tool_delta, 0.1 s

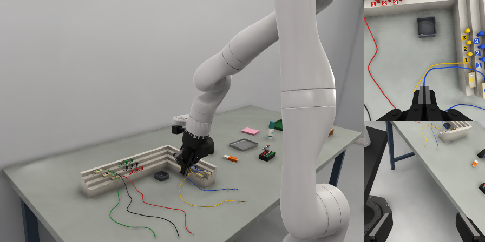R 621 308 800, -67 74 10, -15 -27 95, 85. L 40 417 822, -17 97 17, 75 1 66, 0. Camera 511, 2 30 95, 100 -7 0

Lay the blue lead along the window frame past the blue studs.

R500500500 L519492495498505517499
